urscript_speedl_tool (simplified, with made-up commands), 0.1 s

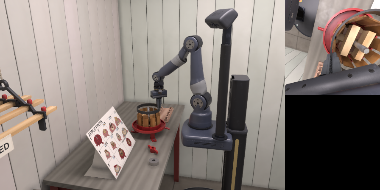R 97 620 1644, 0 100 0, -94 0 -35, 4. Base. Camera 817, -1 31 95, 100 3 0

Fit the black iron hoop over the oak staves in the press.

speedl(in_tool([-0.001, 0.002, 0.012, 0.14, 0.00, 0.00]), a=5)
rq_move(255)
set_base([0.000, 0.000, 0.00])
